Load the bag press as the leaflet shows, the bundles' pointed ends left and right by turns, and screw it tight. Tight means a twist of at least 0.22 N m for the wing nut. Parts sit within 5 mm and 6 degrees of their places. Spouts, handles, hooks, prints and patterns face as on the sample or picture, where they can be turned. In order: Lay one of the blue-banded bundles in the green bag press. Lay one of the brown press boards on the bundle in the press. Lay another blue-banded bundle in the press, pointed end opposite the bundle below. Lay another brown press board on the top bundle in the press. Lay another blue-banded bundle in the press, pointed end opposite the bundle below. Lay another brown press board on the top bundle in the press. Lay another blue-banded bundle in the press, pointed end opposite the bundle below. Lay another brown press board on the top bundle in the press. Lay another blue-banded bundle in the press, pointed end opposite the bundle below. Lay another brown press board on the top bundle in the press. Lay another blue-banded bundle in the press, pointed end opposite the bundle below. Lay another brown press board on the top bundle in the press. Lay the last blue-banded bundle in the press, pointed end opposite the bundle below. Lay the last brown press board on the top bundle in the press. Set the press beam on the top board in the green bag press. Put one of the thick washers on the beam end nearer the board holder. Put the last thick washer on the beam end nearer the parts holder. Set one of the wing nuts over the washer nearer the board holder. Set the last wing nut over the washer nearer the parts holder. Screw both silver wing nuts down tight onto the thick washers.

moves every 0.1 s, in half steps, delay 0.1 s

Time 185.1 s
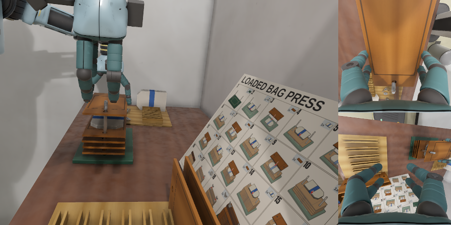C516 R476517346493593537483462591049t519467631i519533631m481533631r481467631e417477283 L457551442501600500401501483107t519561631i519439631m481438631r481561631e417501507

L496544501
L498522501
hold
hold
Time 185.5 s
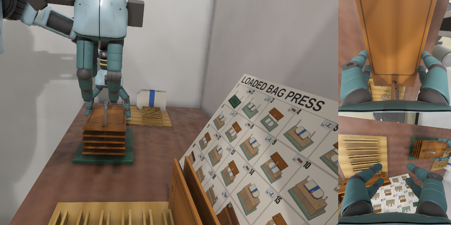C516 R476517346493593537483462591049t519467631i519533631m481533631r481467631e417477283 L457559442501600500401501483107t519561631i519439631m481438631r481561631e416503507

hold
L498498501t501489503i499517504m499518504r499482504
Lt500496501i500506502m500506502r500494502
L498496501t500501500i500499500m500499500r500501500
Lt500503500i500497500m500497500r500503500
L498490501t500505499i500495499m500495499r500505499
L498482501t500506498i500494498m500494498r500507498
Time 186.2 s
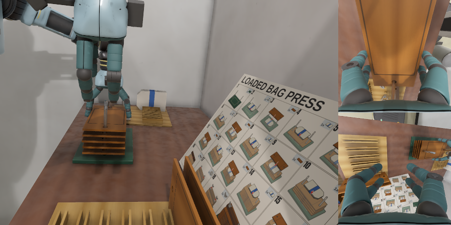C516 R476517346493593537483462591049t519467631i519533631m481533631r481467631e417477283 L457559442501600500401501483112t519564631i519436631m481435631r481564631e416503507

L498474501i500496498m500496498r500505498
L496470501i500498499m500498499r500503499
L496476501t500501500
hold
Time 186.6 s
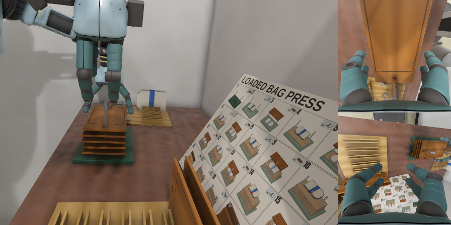C516 R476517346493593537483462591049t519467631i519533631m481533631r481467631e417477283 L457555442501600500401501483112t519569629i519431630m481431629r481569629e416501507

hold
hold
hold
Rt500488500i500512500m500512500r500488500 L499478503t500487502i500512502m500512502r500488502
Rt500476500i500524500m500524500r500476500 L499454503
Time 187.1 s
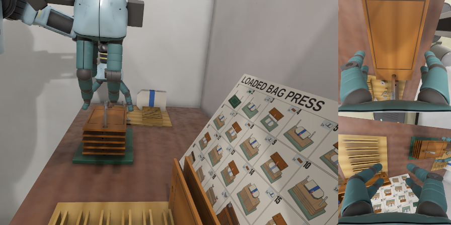C516 R476517346493593537483462591050t519467631i519533631m481533631r481467631e417477283 L457554442501600500401501483112t519569630i519431630m481431629r481569629e417501507

Rt500474500i500528500m500527500r500473500 L499418504500498500500t500488501i500511501m500510501r500490501
Rt500481500 L500396508500494500500t500489500i500512500m500513500r500488500
L501400525500482500500t500489500i500511500m500512500r500488500
L506422546502470499500t500489500i500511500m500512500r500488500
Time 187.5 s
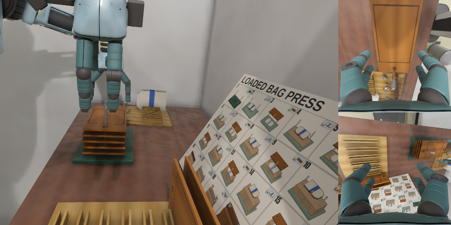C516 R476517346493593537483462591103t519440631i519559631m481559632r481441631e417477283 L457541443501600500402501481091t519553631i519446631m481446631r481555631e417496508

L513454576502460499500t500489500i500512500m500512500r500488500
Rr500499500 L519478601504454499500t500489500i500511500m500512500r500488500
L520492617504450499500t500489500i500511500m500512500r500488500
L522498625503450497500t500489500i500512500m500512500r500488500
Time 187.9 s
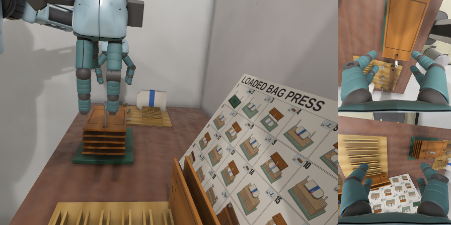C516 R476517346493593537483462591107t519438631i519562631m481561631r481439631e417477283 L459533454502600501408502460064t519539631i519459631m481459631r481541631e411492514

L523498627503450497500t500488500i500512500m500512500r500488500
L523498629503450497500t500488500i500512500m500512500r500488500
L523498629506450498500t500488500i500512500m500512500r500488500
L523500627506450498500t500494500i500511500m500511500r500489500
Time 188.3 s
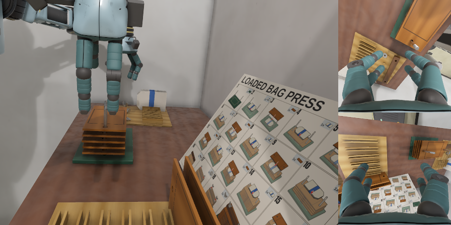C516 R476517346493593537483462591108t519438631i519562631m481561631r481438631e417477283 L463533475502600502423503436038t519525632i519472631m481472631r481528631e401490520

L523500627506450498500t500495500i500506500m500506500r500494500
L523500627504450499500t500498499i500502499m500501499r500498499
L523504627503452497500t500494498i500506498m500506498r500494498
L523512627505450496500t500499500i500502500m500502500r500498500
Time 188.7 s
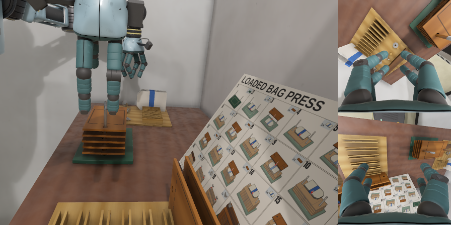C516 R476517346493593537483462591108t519438631i519562631m481561631r481438631e417477283 L468533496501600505444505417024t519519631i519479631m481480631r481520631e396489523

L523524627505450496500
L523532627506450498500t500502501m500499501
L523538627506452498500
L522542625506452498500e520504492
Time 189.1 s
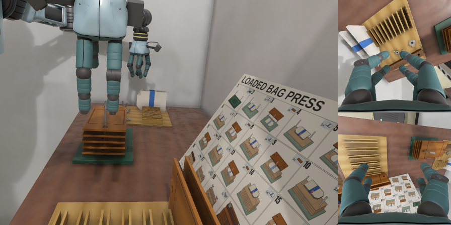C516 R476517346493593537483462591108t519438631i519562631m481561631r481438631e417477283 L472537516501600507469507405021t519518631i519481631m481482631r481518631e396489523

L520542611505450496500
R497500499 L516542593505450496500
L512542565505454496500
L506540540505460496500
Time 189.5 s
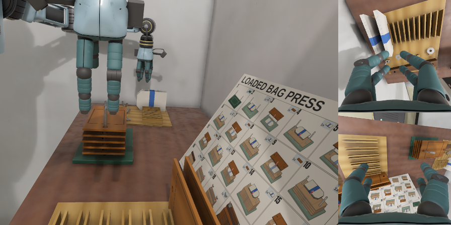C516 R476517346493593537483462591108t519438631i519562631m481561631r481438631e417477283 L475544534499600509496509400021t519518631i519481631m481482631r481518631e399490521

L503534518504472499500
L501524504
L500514500502494499500
hold
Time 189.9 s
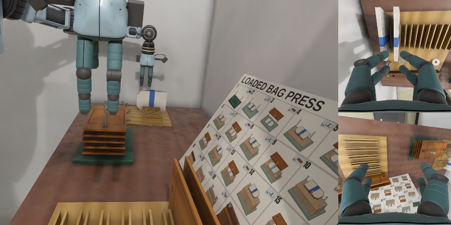C516 R476518346493593537483462591108t519438631i519562631m481561631r481438631e417477283 L476549538498599510511510401021t519518631i519481631m481482631r481518631e401492520

hold
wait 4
L497498497
hold
hold
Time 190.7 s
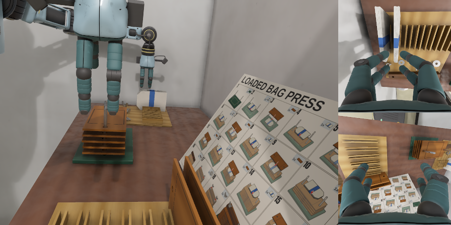C516 R476518346493593537483462591108t519438631i519562631m481561631r481438631e417477283 L476550538499599511512511401021t519518631i519481631m481482631r481518631e401492520

hold
L499510498
L499522498
L499540498
L499550498
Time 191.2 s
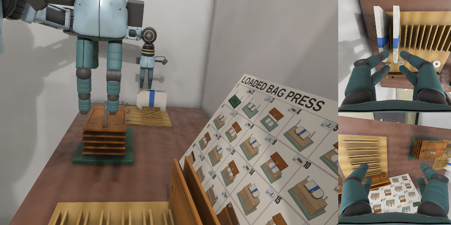C516 R476518346493593537483462591108t519438631i519562631m481561631r481438631e417477283 L476552538499599510512511401021t519518631i519481631m481482631r481518631e401493520

L499548498
L497538499
L497522499
L497510499
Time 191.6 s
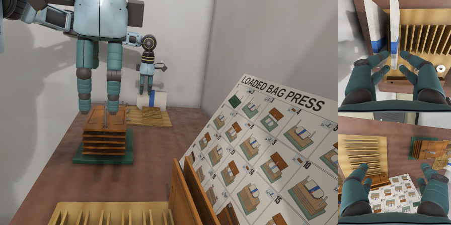C516 R476518346493593537483462591108t519438631i519562631m481561631r481438631e417477283 L476559538498599511512511401021t519518631i519481631m481482631r481518631e402495519

hold
hold
hold
L498498501t500494500i500506500m500505500r500495500
L497498503
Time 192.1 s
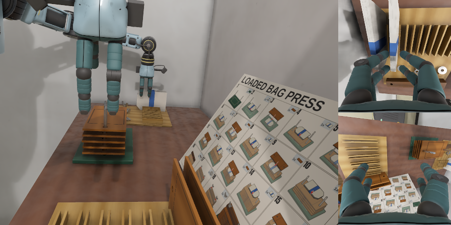C516 R476518346493593537483462591108t519438631i519562631m481561631r481438631e417477283 L476560538499599511512511401020t519517631i519482631m481482631r481518631e402495519

Lm500505500r500495500
Lt500494500i500506500m500505500r500495500
Lt500494500i500506500m500505500r500495500
Lt500499500i500501500m500505500r500495500
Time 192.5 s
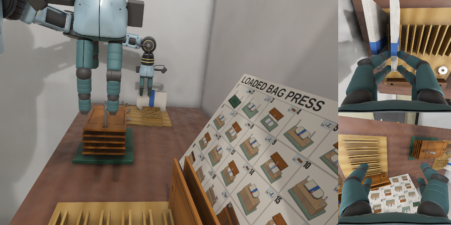C516 R476518346493593537483462591108t519438631i519562631m481561631r481438631e417477283 L476560538499599511512511401008t519511632i519487632m481487632r481512631e402495519

Lt500493497i500511495m500510496r500491496
R498498501 L497498499t500481489i500529483m500527484r500473484
R499498511 L497490499t500471481i500541468m500540469r500460469
R501498525 L497476499t500469479i500544464m500542465r500458465
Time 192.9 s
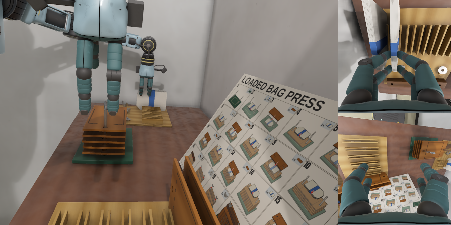C516 R476517347493593537483462591108t519438631i519562631m481561631r481438631e417477283 L476560538499599511512511401005t519509630i519488631m481490631r481510631e402495519

R507498555 L499442498t500471480
R511498582e552488538 L499410496497500499500
R513498603e562484550 L499382490489500497500
R514498613 L496372480476498497500
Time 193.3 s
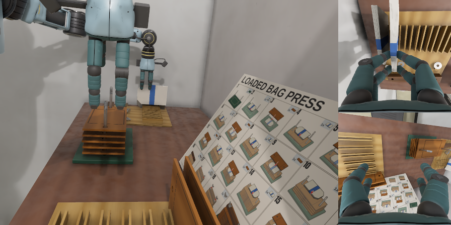C516 R478517358493593537483463591108t519438631i519562631m481561631r481438631e424475288 L476548538499600509512509401004t519509630i519489631m481490631r481510631e401492521

R513498615 L494372454465498494500
R513496617 L491380425456498495500
R515496615 L488410395452500494500
R515496615e559488582 L487442372450498493500
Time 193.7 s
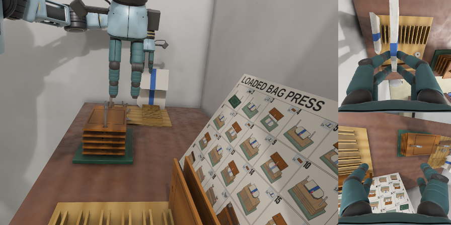C516 R480517377493593536483463591108t519438631i519562631m481561631r481438631e434474299 L476529528503599488513488402004t519509630i519489631m481490631r481510631e399487522

R515498615e554486586 L487474357448498493500
R515498617 L487490351448498493500
R515496617 L484498348448498493500
R515496615 L484500348448498493500
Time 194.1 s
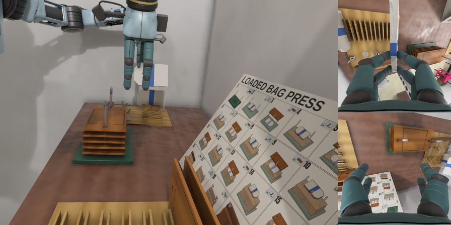C516 R483517395492593536483463591108t519438631i519562631m481561631r481438631e443472313 L474526504507592462513461409004t519509630i519489631m481490631r481510631e394489523

R515496615 L485500345446498494500
R514498613e527492607 L485500345446498494500
R514498611e521494609 L485500345445498492500e485510505
R513498603 L485500345447498491500e488514502
